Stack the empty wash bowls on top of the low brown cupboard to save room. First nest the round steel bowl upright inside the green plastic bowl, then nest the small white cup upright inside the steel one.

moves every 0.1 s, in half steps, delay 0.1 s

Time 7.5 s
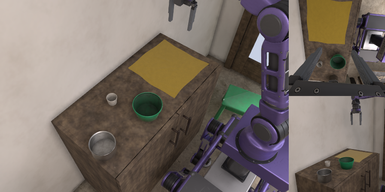C553 R533659455500600500576500436080e586600385

hold
R495504494503494501500
R488512484505486502495
R480518472508478503500
R474524464512472505497
R469526459512468507500
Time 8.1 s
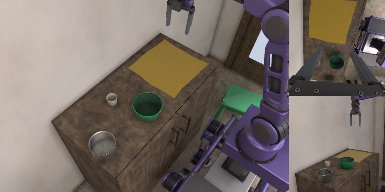C553 R529663450497600506585505448072e588598379

R467528456512466507497
R466528457513466505500
R466528457514466506497
R466528457514466506500
R467528456513466505497
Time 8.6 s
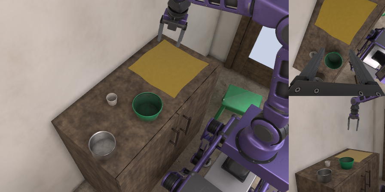C553 R520671438488598516597515479066e593595370

R467528456512466505500
R466528457512466507497
R465526455512466507500
R465526455514466506497
R466528454514464506500
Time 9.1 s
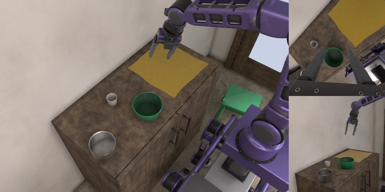C553 R512677427478595522597521509057e595594365

R466528454512464507497
R465528455512466505500
R464528453513466505497
R466528454514466506500
R466526454512466507497
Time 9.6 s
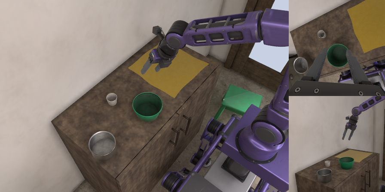C553 R502686414464590524586522546051e597593361

R466526452512466507500
R466528452512466507497
R466528454513466505500
R466528452513464505497
R466528452514464506500
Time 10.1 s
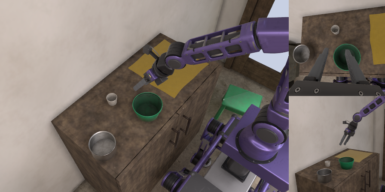C553 R493692402453585522568519571042e595594361

R466526452512466507496
R465528450512466507500
R467528450512466507500
R467528451513466505500
R466526454513466505494e471508523
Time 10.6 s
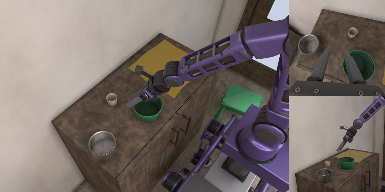C553 R483701388441579514537511592038e588595364

R470524457514466506500e474508528
R475520468512466507500e478508528
R476522469512466505500e475510521
R474524475512470505500e468512511
R470530475509480505500e455514495
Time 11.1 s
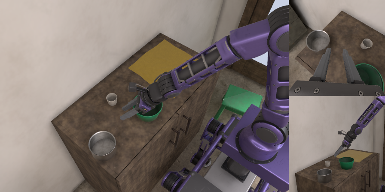C553 R477706379435576504509502600032e583597370

R464536480504492503497e445516482
R462540481500498500497e439520476
R462540485e440522473
R463540492e442524477
R467536496e452522483
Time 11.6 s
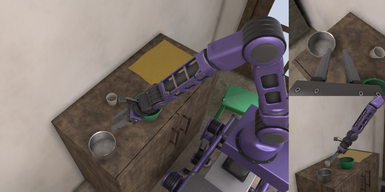C553 R467716374433575502503500600029e569602366

R482520500e473514491
Re494504496
hold
hold
R488514497
R477530494500500500497e462520481
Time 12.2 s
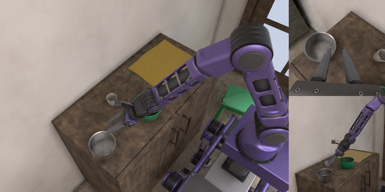C553 R464720373433575502503500600029e562605364

R472538493
R473532495
R476528501
R482522500
R491512500
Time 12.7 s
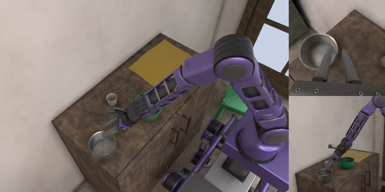C553 R457728372434575502503500600026e552611360

R496504500500500500497
R498498501500500500497
hold
hold
hold
R500500500500500500477
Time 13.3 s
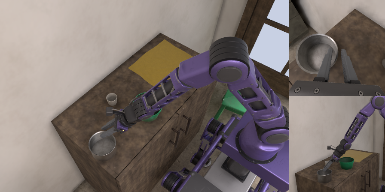C553 R455730372434575502503500600023e550612360

hold
hold
hold
R504488503
R507466505e527480505
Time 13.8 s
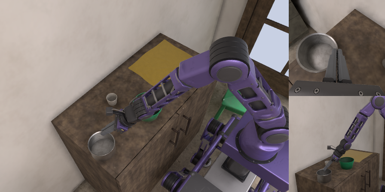C553 R455730372434575502503500600002e550612360

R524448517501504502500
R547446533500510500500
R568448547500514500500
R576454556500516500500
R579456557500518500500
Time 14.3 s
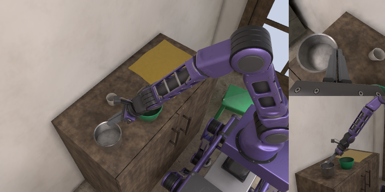C553 R465718379434574506509500600002e564604361

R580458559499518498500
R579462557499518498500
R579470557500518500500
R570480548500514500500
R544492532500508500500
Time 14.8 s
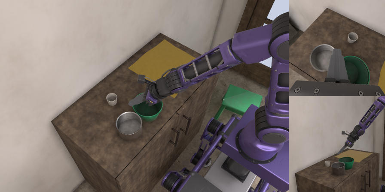C553 R486707395435574517526500597000e585596362

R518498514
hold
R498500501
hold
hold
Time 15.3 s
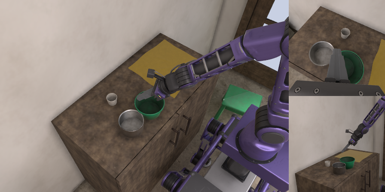C553 R492706399436574519529500596000e589595363

R503502479500498500510
R508504456499498498515
R510504444499498498500
R510506444499496498500
R508508443499496498515
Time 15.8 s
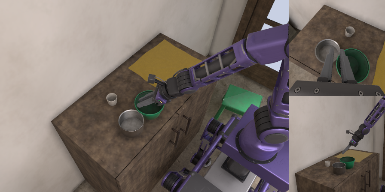C553 R494706391436575518528500596015e591594360

R506510453
R502508463500498500500
R502508468
R501508470499498498500
R499508467501498497500
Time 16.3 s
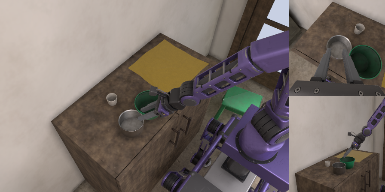C553 R495709380436575516525501597030e592594355

R499510470502498499500
R484528468
R470548475e429520455
R466550485e426524458
R473536495e444520476
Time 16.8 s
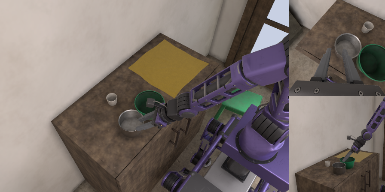C553 R491717372437576516524499597030e579598344

R485518501e470512493
Re491504500
R500500500
hold
R498502501
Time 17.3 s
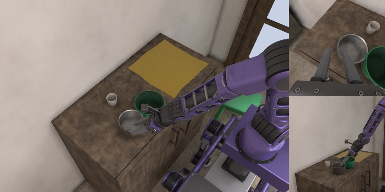C553 R488720371437576516524500597030e575599343

R489514505
R478530509500500500497
R471536510
R472532507500500500497
R476526505
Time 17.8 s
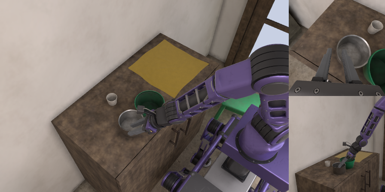C553 R484725373437576516524500597027e567603343

R482522504
R490512503
hold
hold
hold
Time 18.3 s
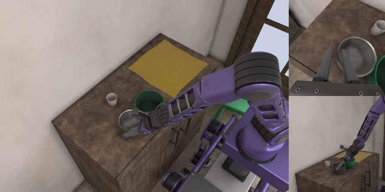C553 R480730374437576516524500597024e561606342

R500500500500500500476
hold
hold
hold
hold
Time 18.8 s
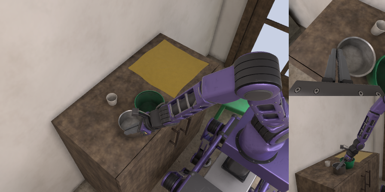C553 R480730374437576516524500597004e561606342

hold
R497498499
R488488488
R479470475
R481444478
R490420489
R506410504
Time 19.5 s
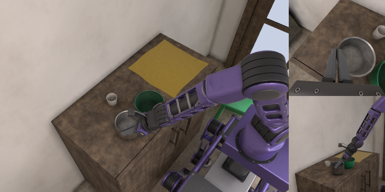C553 R476721370437576516524500597004e569602343

R520416515500502500500
R541442534500508500500
R556472546500512500500
R551494544500512500500
R539500534500510500500
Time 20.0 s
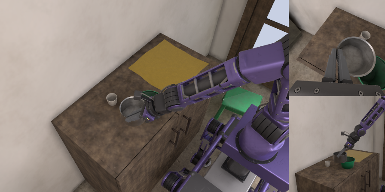C553 R484706376438576518528500596004e585596348

R520500519
hold
hold
hold
R509502522500506500500
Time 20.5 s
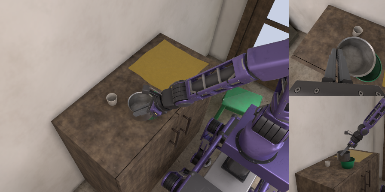C553 R490705381438576521533500594004e588595348

R520504546500512500500
R530508566500516500500
R531518574500518500500
R523542556500514500500
R511562528
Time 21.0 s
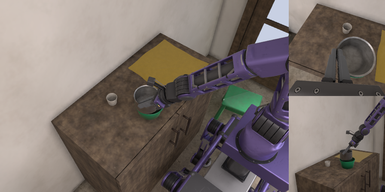C553 R496709395441576528544501590004e584596350

R504560509
R501546502
R500534500
R500526500
R500514500
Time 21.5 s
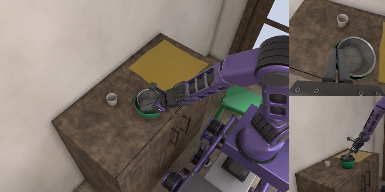C553 R497721397442576529545501589004e572600346

hold
R500500500
hold
R500500500500500500514
hold
